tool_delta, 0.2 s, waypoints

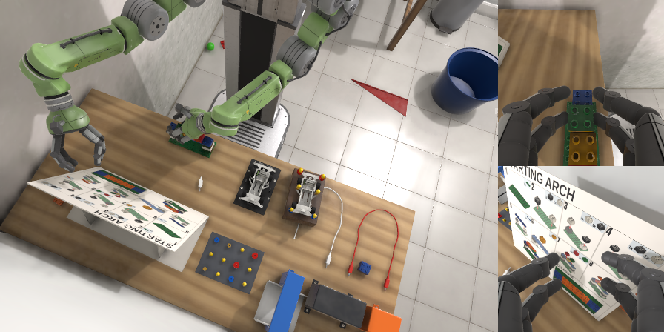R -396 833 307, 19 72 -67, -96 0 -27, 50, tips 18 -33 147, 18 33 147, -18 33 147, -18 -33 147. L -190 983 493, -65 71 28, 39 0 92, 26, tips 18 21 146, 18 -21 146, -18 -21 147, -18 22 147. Base. Camera 1088, 5 94 34, 100 -5 0

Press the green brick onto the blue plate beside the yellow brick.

R500500500t500500500i500500500m500500500r500501500 L497501500500500500509t500507501i500494501m500503498r500497497 B500500500
